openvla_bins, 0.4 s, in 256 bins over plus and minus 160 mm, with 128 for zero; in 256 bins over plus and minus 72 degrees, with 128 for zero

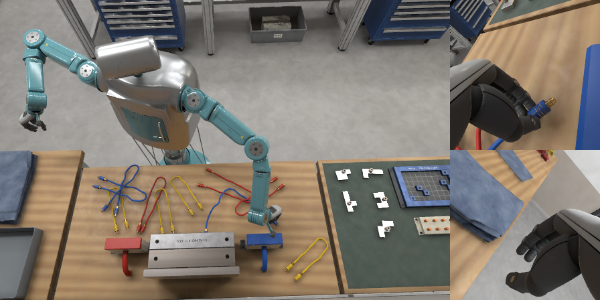R -889 -102 1327, 2 46 89, -100 3 0, 28, tips 15 25 124, 21 69 125, 4 68 125. L 229 332 1314, 6 61 79, -70 60 -40, 9, tips 15 -34 124, 20 -59 125, 5 -57 125. Base. Camera 1354, -2 -46 -89

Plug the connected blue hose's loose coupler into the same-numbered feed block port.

128 128 128 128 128 128 76 128 128 128 128 128 128 128 128 128 125 96 84 133 133 135 0 128 128 128 128 128 128 128 128 128 128 128 128
